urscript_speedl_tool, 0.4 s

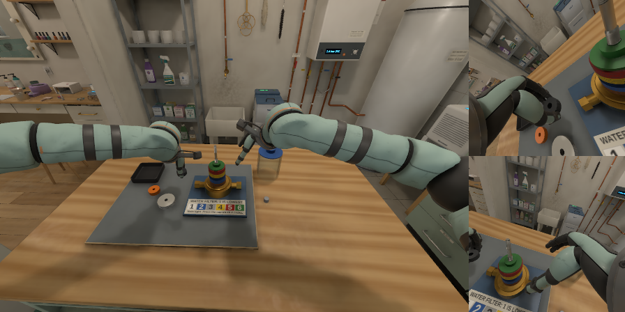R 18 303 431, -53 85 8, 17 1 99, 76, tips 12 -5 104, 18 83 105, 3 84 105. L -178 388 446, -1 100 0, 21 0 -98, 24, tips 13 -20 105, 17 -57 106, 3 -56 105. Base. Head 1 28. Camera 487, 0 59 81, 100 0 0

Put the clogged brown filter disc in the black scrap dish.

speedl(in_tool([0.050, -0.002, 0.098, -0.04, 0.26, 0.04]), a=5) # right
rq_move(14) # right
set_thumb([0.000, 0.000, 0.000]) # right
set_index([0.000, 0.000, 0.000]) # right
set_middle([0.000, 0.000, 0.000]) # right
speedl(in_tool([-0.017, -0.004, 0.122, 0.00, 0.02, 0.51]), a=5) # left
rq_move(226) # left
set_thumb([0.000, -0.014, -0.006]) # left
set_index([0.001, 0.009, -0.003]) # left
set_middle([-0.001, 0.002, -0.003]) # left
set_base([0.000, 0.000, 0.000])
set_head([0.00, 0.00])
